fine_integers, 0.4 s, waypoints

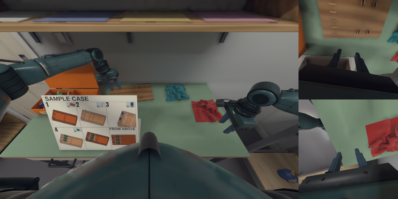R 326 -349 152, -1 1 -100, 100 -10 -1, 41. L 574 208 166, -1 -24 -97, -1 -97 24, 41. Base. Head 0 48. Camera 108 1 577, 67 0 -74, 0 -100 0
32566,-34929,15184,-23227,-21027,20,4132,57435,20838,16571,28982,-148,-131,4146,0,0,0,-1,8370

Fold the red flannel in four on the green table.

32561,-34924,15190,-23226,-21025,15,4132,57430,20791,16593,28987,-150,-129,4146,29,-6986,-19,9,8369
